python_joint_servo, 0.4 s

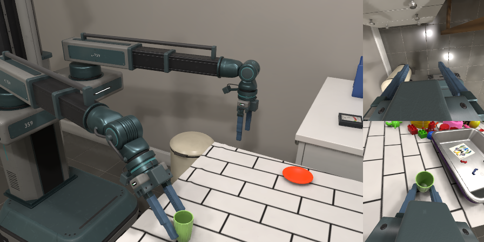R joints 13 111 111 0 -44 0, 822 -354 762, 70 -17 -70, -23 -97 0, 33. L joints 7 128 171 0 -90 -7, 746 251 690, 0 0 -100, 0 -100 0, 80. Torso joints 440. Camera 1087 -808 1273, -45 78 -44, 87 50 0
right.servo_j([0.234, 0.111, 0.111, 0.000, -0.770, -0.006])
right.gripper.move(0.033)
left.servo_j([0.116, 0.128, 0.171, 0.000, -1.571, -0.116])
left.gripper.move(0.080)
torso.move(0.440)

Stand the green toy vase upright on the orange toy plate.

right.servo_j([0.224, 0.105, 0.105, 0.012, -0.696, -0.025])
right.gripper.move(0.029)
